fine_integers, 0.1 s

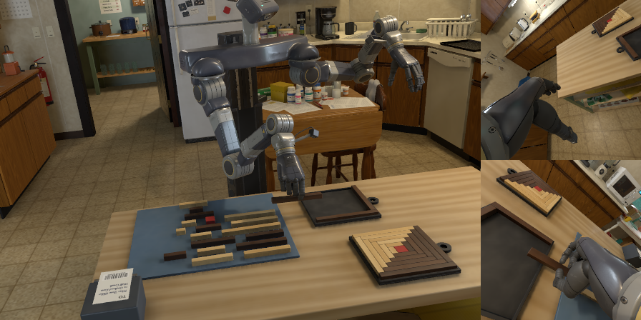R 571 -134 60, 1 5 -100, 95 -30 -1, 4, tips 18 32 107, 19 59 108, 7 44 66, -10 41 59, -22 41 54. L 393 432 284, 0 0 -100, -100 0 0, 96, tips 15 12 123, 21 -106 124, 4 -106 125, -13 -107 122, -28 -104 102. Base. Camera 1614 -761 696, -85 36 -38, 42 90 -8
57109,-13442,5959,-25102,-18337,-526,394,1763,3236,10701,1854,5888,10805,661,4372,6607,-977,4090,5939,-2166,4068,5383,39284,43249,28384,22186,-22190,-14,9600,1506,1205,12307,2108,-10568,12423,400,-10622,12529,-1251,-10689,12155,-2811,-10438,10221,0,0,0

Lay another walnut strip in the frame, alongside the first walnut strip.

60306,-8790,5860,-25106,-18360,-617,0,1762,3556,10537,1918,5478,10612,658,4371,6658,-984,4099,5928,-2114,4033,5415,39260,43243,28395,22180,-22185,-7,9600,1506,1205,12307,2108,-10568,12422,400,-10622,12529,-1251,-10689,12155,-2811,-10438,10221,-3,11,3
